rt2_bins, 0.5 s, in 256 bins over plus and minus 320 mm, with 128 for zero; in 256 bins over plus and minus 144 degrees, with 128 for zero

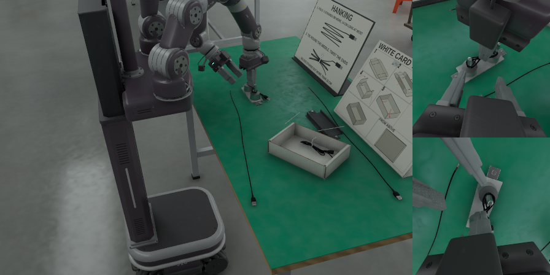R 419 47 60, 0 0 -100, 88 47 0, 0. L 366 97 70, 55 -49 -68, -66 -75 0, 60. Base. Camera -77 -1397 838, 16 81 -56, 97 -24 -7

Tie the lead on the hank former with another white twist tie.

0 128 128 128 128 128 75 255 128 128 128 128 128 128 92 128 128 128
